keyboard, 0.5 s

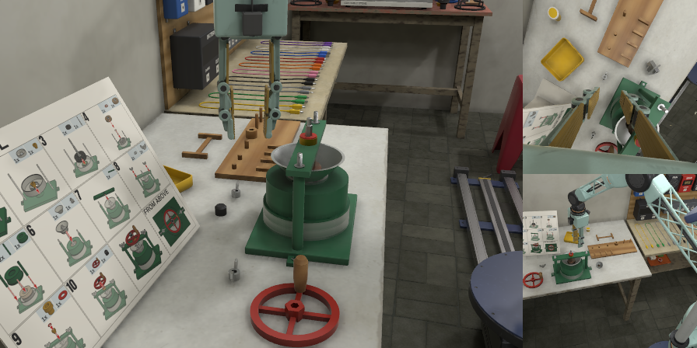R -24 355 967, -1 100 -1, 99 2 10, 54. Camera 517, 0 43 90, 100 1 0

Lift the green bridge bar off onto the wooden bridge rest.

> d49 r71 s43 e10 z6
